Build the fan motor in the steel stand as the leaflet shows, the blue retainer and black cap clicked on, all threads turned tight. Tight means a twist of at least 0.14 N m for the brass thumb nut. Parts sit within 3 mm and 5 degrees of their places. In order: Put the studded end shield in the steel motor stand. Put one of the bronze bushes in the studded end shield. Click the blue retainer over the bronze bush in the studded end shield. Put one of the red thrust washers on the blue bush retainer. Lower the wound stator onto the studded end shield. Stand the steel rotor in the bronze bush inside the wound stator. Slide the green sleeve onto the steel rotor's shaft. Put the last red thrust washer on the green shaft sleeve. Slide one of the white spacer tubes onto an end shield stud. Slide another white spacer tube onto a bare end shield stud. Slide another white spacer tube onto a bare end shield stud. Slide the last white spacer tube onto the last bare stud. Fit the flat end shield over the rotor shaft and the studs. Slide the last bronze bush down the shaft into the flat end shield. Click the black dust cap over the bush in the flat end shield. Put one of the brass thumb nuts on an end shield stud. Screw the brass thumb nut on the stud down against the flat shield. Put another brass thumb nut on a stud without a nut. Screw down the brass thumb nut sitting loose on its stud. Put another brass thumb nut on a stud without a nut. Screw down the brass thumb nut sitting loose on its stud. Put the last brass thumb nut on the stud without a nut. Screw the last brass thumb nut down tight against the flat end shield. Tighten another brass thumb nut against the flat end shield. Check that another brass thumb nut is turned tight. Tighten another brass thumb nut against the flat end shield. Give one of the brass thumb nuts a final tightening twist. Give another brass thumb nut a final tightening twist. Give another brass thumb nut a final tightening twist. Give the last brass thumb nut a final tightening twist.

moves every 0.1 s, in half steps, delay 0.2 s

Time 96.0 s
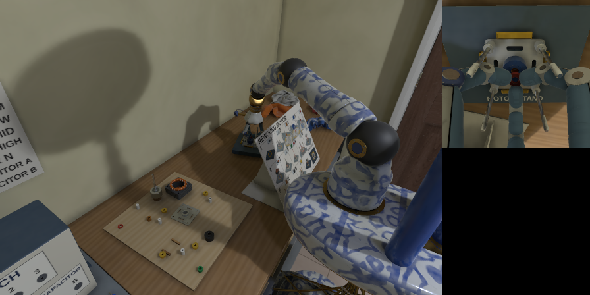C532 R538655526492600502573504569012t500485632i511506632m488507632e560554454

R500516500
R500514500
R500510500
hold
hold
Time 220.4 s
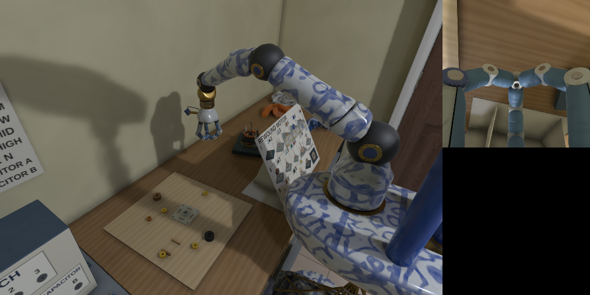C532 R488633484500600500574501567007t500489632i510506632m490505632e532539423

R576500568500512500500
R577500566500512498500
R577500566502514499500
R576500568502514500500
R575500565500514500500
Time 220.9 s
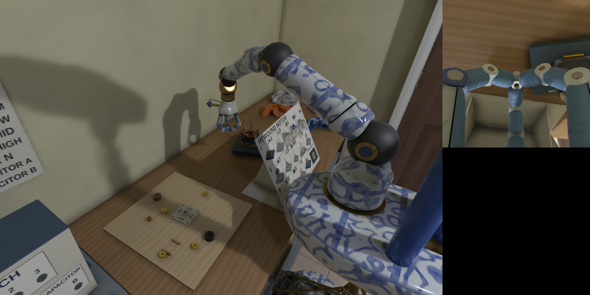C532 R510633503500600500582500558007t500489632i510506632m490505632e541539434

R565508557500512500500
R551514545502508500500
R529524525502506500500
R510528509
R501518502
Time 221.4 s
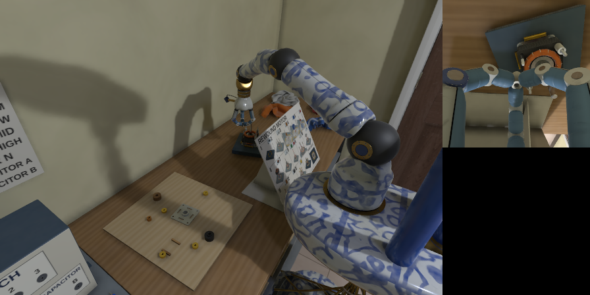C532 R526634518500600500587500549007t500489632i510506632m490505632e550545444

R500506500
hold
hold
R502504500
R503508503
R503510503
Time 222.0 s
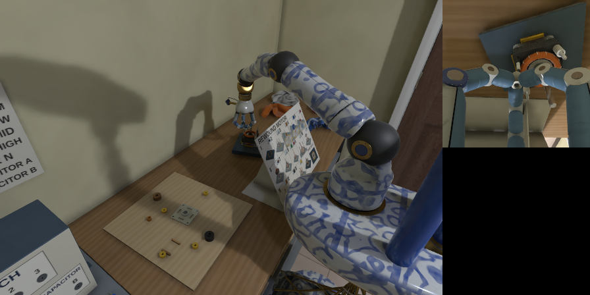C532 R528639519500600500588500547007t500489632i510506632m490505632e550547446

R502512500
R500512500
R500510500
R500508500
R500510500
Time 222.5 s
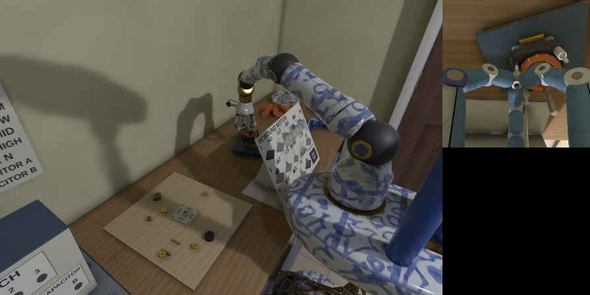C532 R528642520500600500588500547007t500489632i510506632m490505632e550549447

R500514500
R500518500
R500522500
R500524500
R500522500
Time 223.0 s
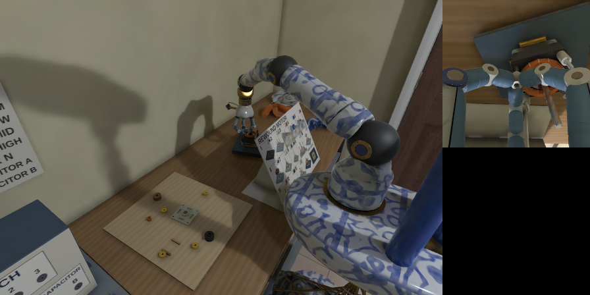C532 R528645520500600500588500547007t500489632i510506632m490505632e550551447

R500516500
R500510500
hold
hold
hold
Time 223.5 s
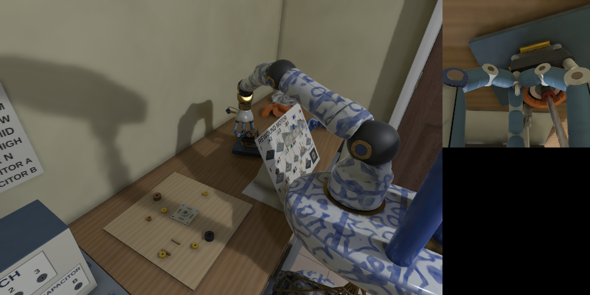C532 R528650520500600500588500547007t500489632i510506632m490505632e550554448

R500500500
Rt500503498i496497498m505498497
Rt500501499i499499499m502499499
Rt500499500i501500500m499500500
Rt500499500i501501500m499501500
Rt500498500i501501500m498501500
Rt500497500i502501500m498501500
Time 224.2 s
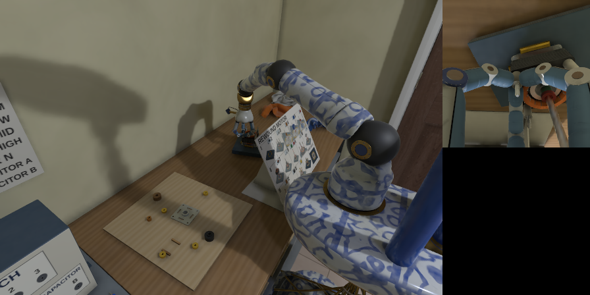C532 R528651520500600500588500547008t500488632i511506632m490505632e550554448

Rm498501500
Rt500498500m498501500
Ri501501500m498501500
Rt500499500i501501500m499501500
Rm499501500
hold
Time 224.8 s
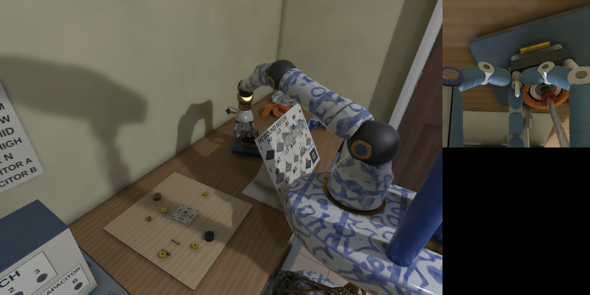C532 R528651520500600500588500547015t500484632i513508632m487507632e550554448

hold
R500478500t500494500i505503500m495503500
R500452498t500490500i508505500m492505500
R499428494
R495418486
R479430460
R463454433498500500500t500500501
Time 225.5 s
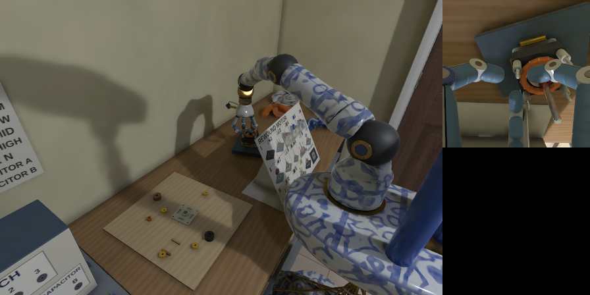C532 R528641519500600501588500547032t500475632i521512632m479512632e550548446

R455482415
R452504408498498500500
R450514408
R450516408
R452514408
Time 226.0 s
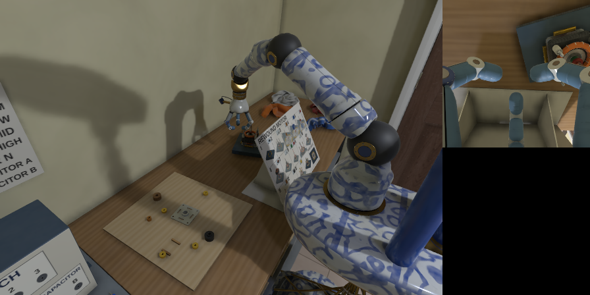C532 R519631501500600501588500548036t500474633i522513632m477513632e545532432

R450514408498498500500
R450514408
R452516408500498500500
R452514410500498500500
R450514408
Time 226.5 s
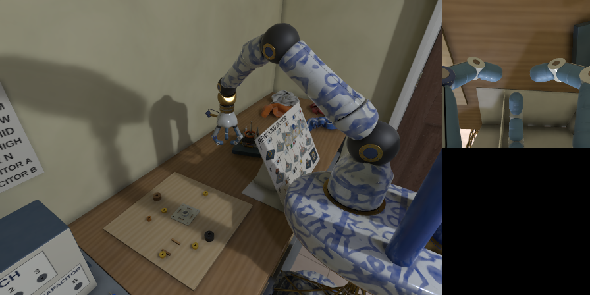C532 R505636475500600500587500549036t500474633i522513632m477513632e538526417

R452516410
R452514410
R450514408500498500500
R451514406
R450516408498498500500
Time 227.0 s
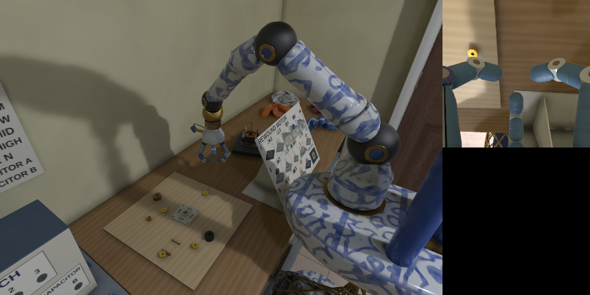C532 R491640450500600500587500550036t500474633i522513632m477513632e532524403

R452516410
R450516408500498502500
R452514408
R454522411
R458534420
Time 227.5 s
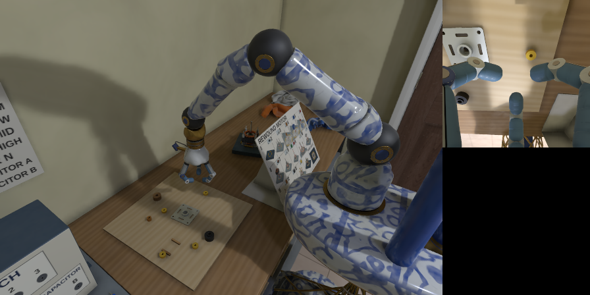C532 R479644426500600500586499551036t500474633i522513632m477513632e526526388

R468548443500498500500
R483558469
R493552488
R499540496
R500520500
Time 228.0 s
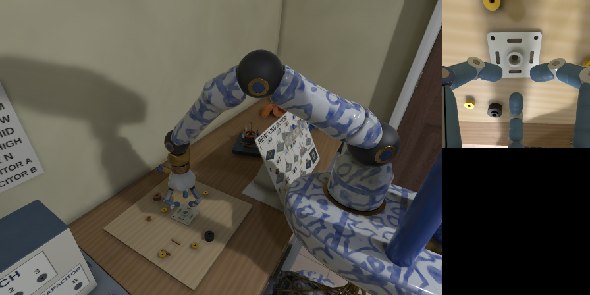C532 R468655405501600501585499552036t500474633i522513632m477513632e520536379

hold
hold
hold
hold
hold
R502498500
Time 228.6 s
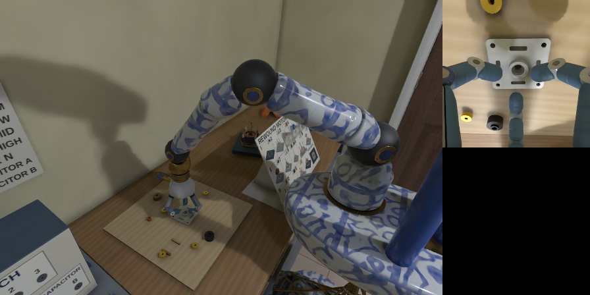C532 R468661405500600500585500552036t500474633i522513632m477513632e518539379

hold
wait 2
R499512504
R497524503
R498524501
R500520500
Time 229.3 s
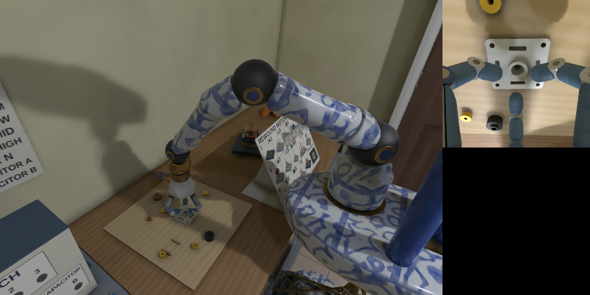C532 R468662405500600500585500552036t500474633i522513632m477513632e518540380

R500514500
R500510500
hold
hold
hold
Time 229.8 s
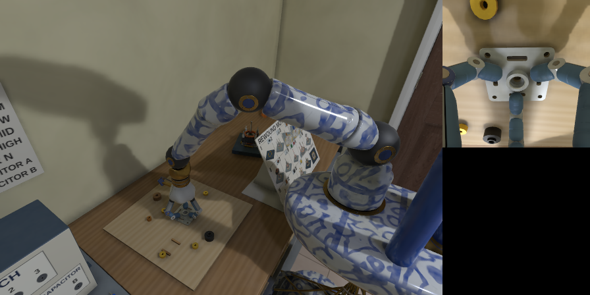C532 R467667405500600500585500552036t500474633i522513632m477513632e516544380

Rt500505500i496497500m504498500
hold
Rt500505500i496497500m504498500
Rt500503500i496498500m504498500
Rt500503500i496498500m504498500
Rt500503500i496498500m504497500
